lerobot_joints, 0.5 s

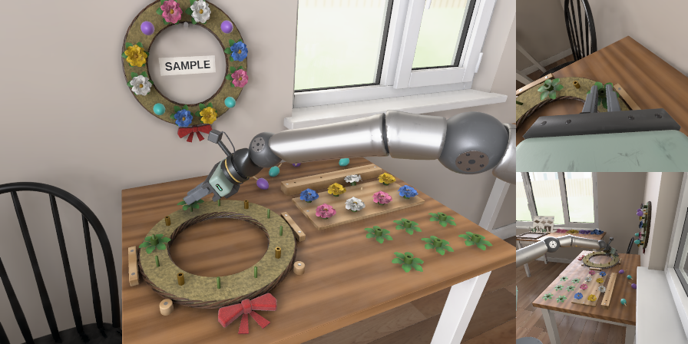R joints -12 71 -18 38 56 25 133, 930 144 63, 76 27 -59, 33 -94 0, 15. Torso joints 410. Base. Camera 483 645 454, 42 -79 -45, -88 -47 0
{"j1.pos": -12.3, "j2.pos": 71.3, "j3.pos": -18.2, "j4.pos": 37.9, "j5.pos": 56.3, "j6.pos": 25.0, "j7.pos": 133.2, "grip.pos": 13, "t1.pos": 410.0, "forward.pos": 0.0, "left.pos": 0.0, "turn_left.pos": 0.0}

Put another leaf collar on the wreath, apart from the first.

{"j1.pos": -12.0, "j2.pos": 72.3, "j3.pos": -17.2, "j4.pos": 37.9, "j5.pos": 56.8, "j6.pos": 24.0, "j7.pos": 131.9, "grip.pos": 0, "t1.pos": 410.0, "forward.pos": -0.1, "left.pos": -0.1, "turn_left.pos": 0.0}
